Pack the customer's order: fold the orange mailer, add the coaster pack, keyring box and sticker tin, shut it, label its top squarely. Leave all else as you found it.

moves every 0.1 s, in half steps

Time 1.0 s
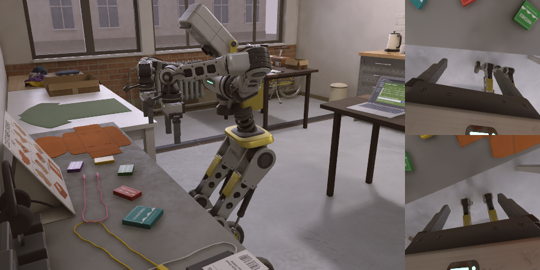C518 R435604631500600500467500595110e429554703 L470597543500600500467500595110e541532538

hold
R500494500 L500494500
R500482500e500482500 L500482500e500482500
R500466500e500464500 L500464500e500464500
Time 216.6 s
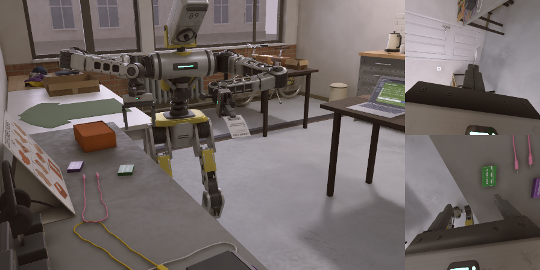C518 R432598583504599487402501480095e365535612 L523591583526534410490594532000e581563645

B488501432
L498500499 B488501428
B487501425
B486501422
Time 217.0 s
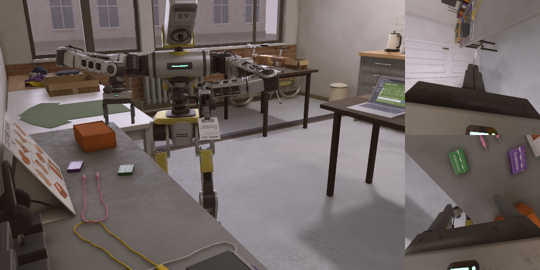C518 R409598599501599486400501502095e350535641 L497591579506534406498594534000e568563627

R499500502 B486501419
B486501418
B485501417
B485501417
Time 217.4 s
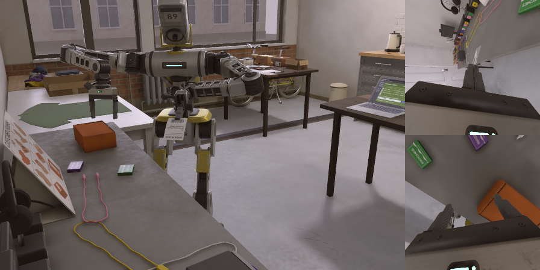C518 R387599623497599486404501527095e341535679 L468591581482534408506594533000e548563611

B486501418
B486501419
B486501421
B487501424
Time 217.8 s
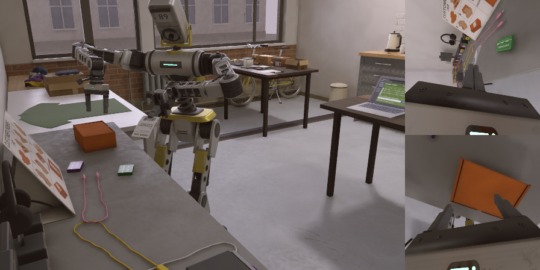C518 R372598651494599487413501550095e341535717 L441591591460534415514594531000e525563600

B487501428
B488501432
B489501436
B490500441
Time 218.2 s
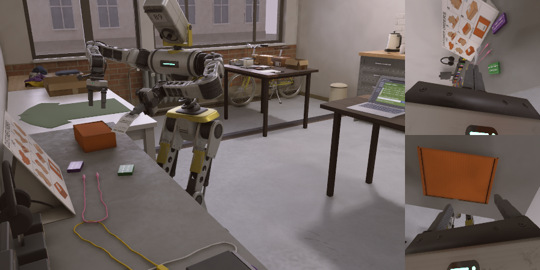C518 R366598677492599489425501566095e348535748 L420591604444534424520594527000e505563596

B491500448
B492500454
R501500498 L503500499 B493501461
B494500468
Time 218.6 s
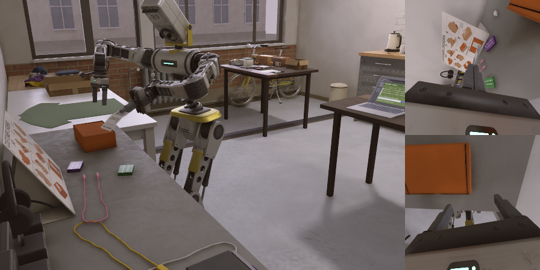C518 R364598694490599490435501576095e357535768 L409591614434534433524594524000e490563595

R499500497 B496500475
B497500483
R499500497 L501500498 B498500491
hold
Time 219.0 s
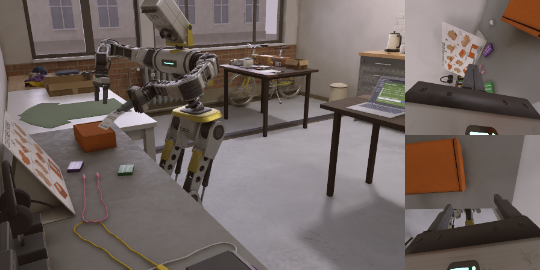C518 R364598699490599491438501578095e361535775 L406591618431534436525594523000e485563595

hold
hold
R494500477499528497460 L477488526500504500500
R487498452499554494460 L457480553500510500500
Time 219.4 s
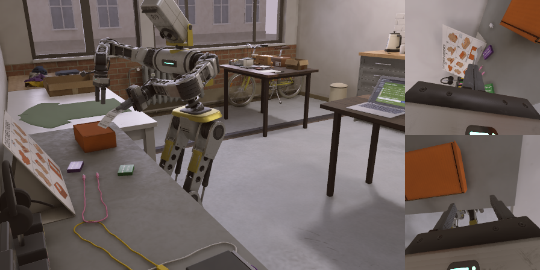C518 R363598696490599492450502586062e361534773 L403589622430534437525594523000e483563596

R484500443497564493460 L440496570500512500500
R485500444496566495460 L434516578500514500500e418512541
R485498444498566496472 L431524583500514500500
R485498441499566494500e495480433 L431524583500514500500
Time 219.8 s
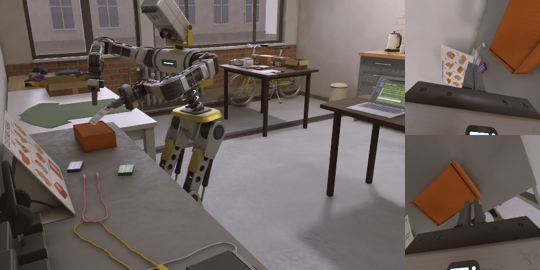C518 R360598683491599496496504600009e358530758 L388592639424534444527594520000e465565605

R486498442497566493500e498484436 L431526583500516500500
R485498444496564495500e500490440 L433526583500516500500
R485498444496564495500e502494441 L437524578500514500500
R485498444497566493500e505496440 L443520570501512498500
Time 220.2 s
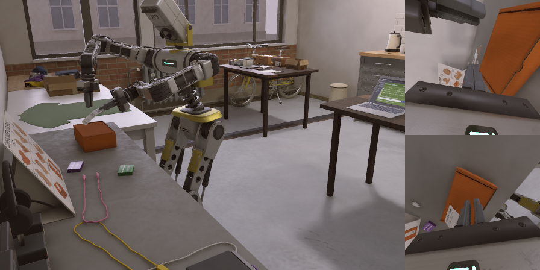C518 R357598671494600498544505589009e358527744 L374598656419534452529594517000e452569617

R485500444497566493500 L466512542501508498500
R485500444498564496500 L490504515
R486498442498564496500 L500500500
R489498446499560494500
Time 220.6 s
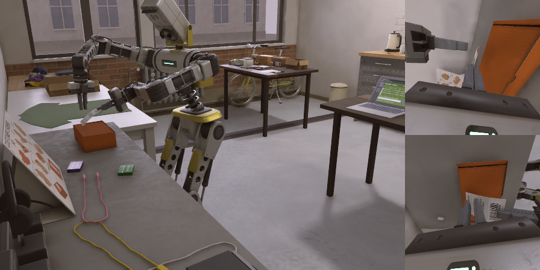C518 R354597658497600499581503558009e359528731 L371599660418535454530594517000e449570621

R493500468498538496500
R498500489
hold
hold
hold
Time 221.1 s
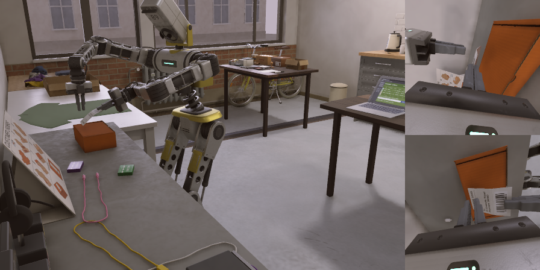C518 R353598655498600499587502549009e360528727 L371599660418535454530594517000e449570621

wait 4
R499500502
hold
hold
hold
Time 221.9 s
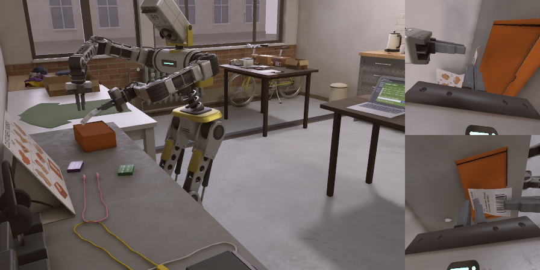C518 R353598656498600499587502549009e360528727 L371599660418535454530594517000e449570621

L493520493
L486540488
L491542492502498501500
R500504500 L502532501
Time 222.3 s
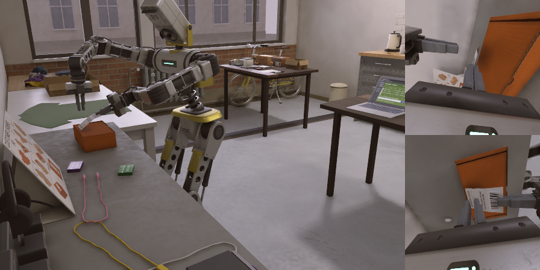C518 R353598656498600499587502549009e360528727 L369605658418534454530594517000e449573622

R503522495 L510528507
R508542488 L512528508
R509550487 L509526504
R509550487 L508524506e499506504
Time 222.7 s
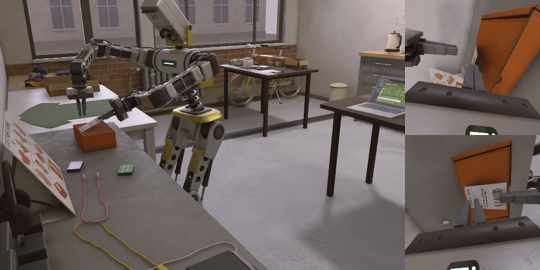C518 R354605654498600499587502549009e360532724 L371611659418534454530594518000e450577623

R508550488 L507522505
R506550487 L505522503
R504546491e502518482 L506524502
R502542497 L503522502
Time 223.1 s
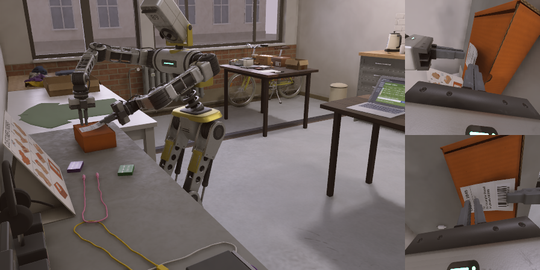C518 R356616651498600499587502549009e360537720 L373616660418534454530594517000e450579624

R500534500 L502514501
R500526500
R500512500
hold
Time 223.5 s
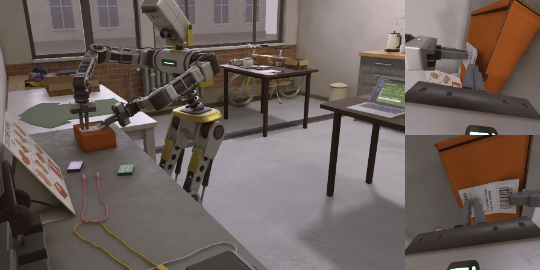C518 R356620651498600499587503549009e360539719 L373618660418534454530594517000e451580624

hold
R500512500 L500494500500500500513
L500488500
hold
hold
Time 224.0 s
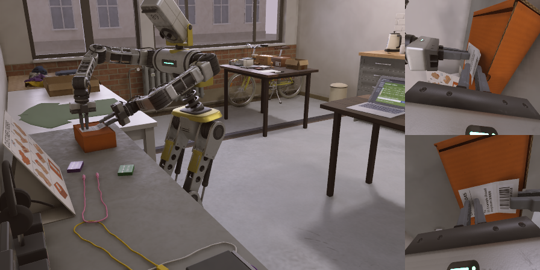C518 R356620651498600499587502549009e360539719 L372616660418534454530594517013e451579624

hold
R500510500 L504498501
R500496500 L532486510499500497500
R505482503 L564472512502500494500
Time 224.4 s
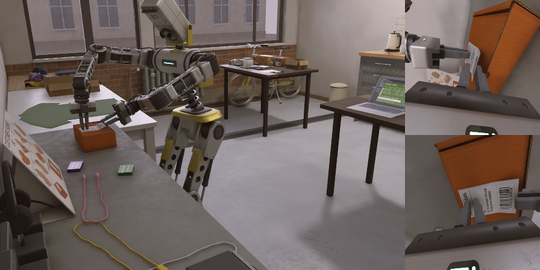C518 R356619651498600499587502549009e360538719 L376615661418535454530594517013e451579623

R530480516 L572468484507500486500
R553494529 L564472449514500476500e548468434
R540518523 L559476431518500471500e562458424
R514530507 L557476428516500470500e570454427
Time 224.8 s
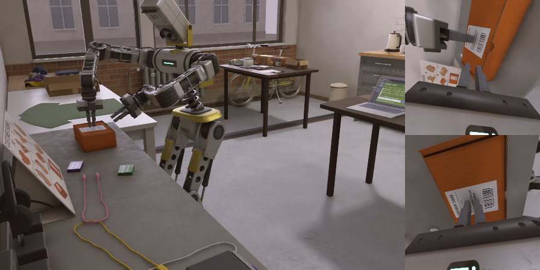C518 R363618656498600498587503549009e359536723 L390609653425551458545586525013e461573611

R502524501 L549474425518500466500e574450434
R500510500 L539470422520500463500
R500496500 L532470422522500461500
R505480503 L528468424523498460500
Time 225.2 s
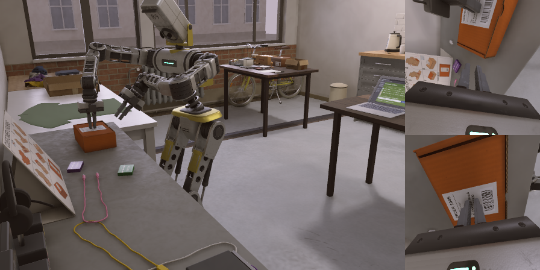C518 R364620656498600499587503549009e359536722 L400603637442575468565567536013e477562598

R530478516 L527466429523498460500
R555492530 L526468438520500463500
R542518524 L516480462513500477500
R514532507e501508491 L505494486504500491500
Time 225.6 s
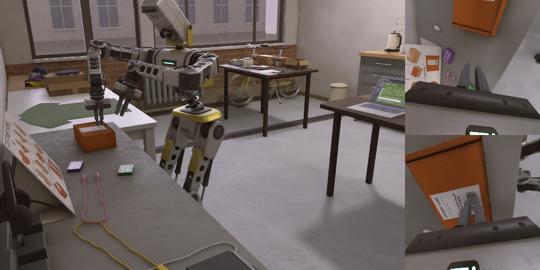C518 R372619660498600498587503549009e359534725 L404596624462590479578543544013e484554594

R502526501
R498506499 L499502502500500500500
R498478499
R500450500
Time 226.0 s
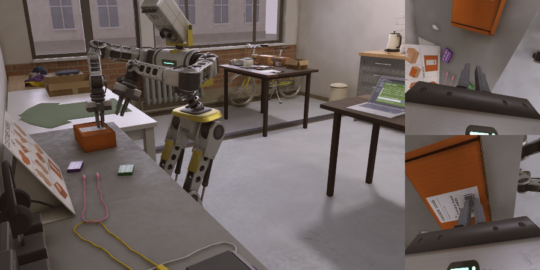C518 R372619660498600499587502549009e359533725 L404596624463591479579542544013e484554595

R500454500
hold
hold
hold
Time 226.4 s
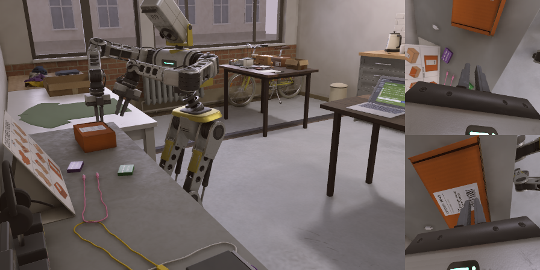C518 R372613660498600499587503549009e359531726 L404596624463591479579542544013e484554595

R492474519500500500540 L500500500500500500540
R486448539500500500540 L500500500500500500540
R483436546500500500540 L500500500500500500540
R482438544500500500522 L500500500500500500521
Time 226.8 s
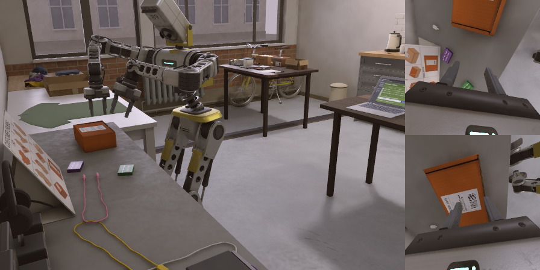C518 R369604667498600498587503549058e359527735 L404596624463591479579542544058e484554595

R482442541e504474551
R486450539
R491470523
R497490508
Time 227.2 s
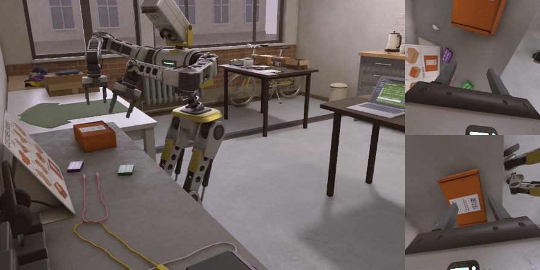C518 R366594674498600498587503549070e359523745 L404596624463591479579542544070e484554595

hold
hold
R500500500
hold
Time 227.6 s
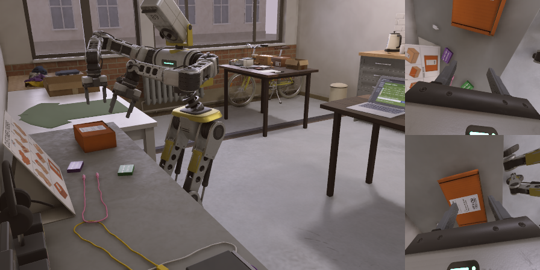C518 R366594674498600498587503549070e359523745 L404596624463591479579542544070e484554595

hold
hold
hold
hold
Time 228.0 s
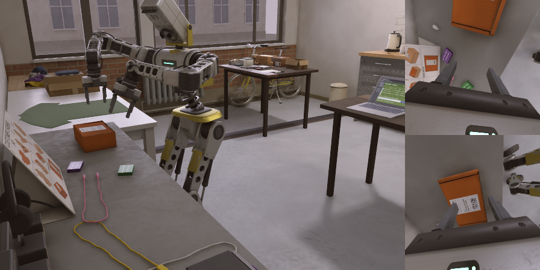C518 R366594674498600498587503549070e359523745 L404596624463591479579542544070e484554595

done
